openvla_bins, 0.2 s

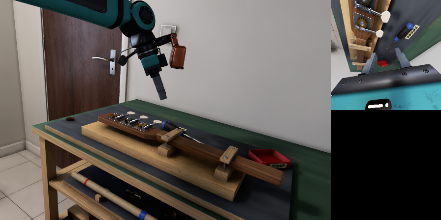R -10 -52 672, 32 90 29, -5 -29 95, 52. Camera 335, 11 -95 -30

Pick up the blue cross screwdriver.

125 135 168 118 181 123 121
